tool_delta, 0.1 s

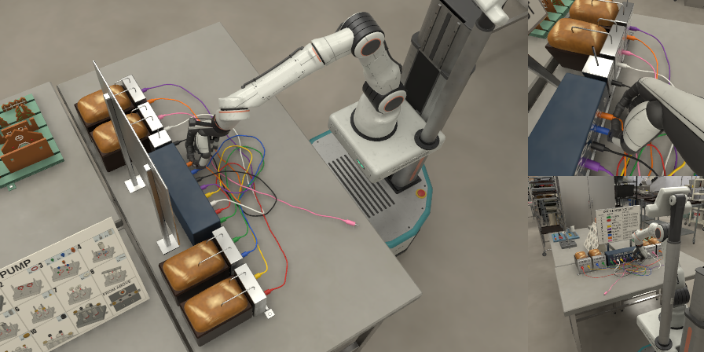R -164 1541 940, -21 82 -53, -42 41 81, 0, tips 25 54 154, 27 76 156, 9 64 90, -14 60 80, -32 59 73. Base. Camera 1583, 3 86 51, 100 -4 0

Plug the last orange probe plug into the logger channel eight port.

R500499500500500499504t500492500i497511500m500498510r500497510l501498507 B500500500
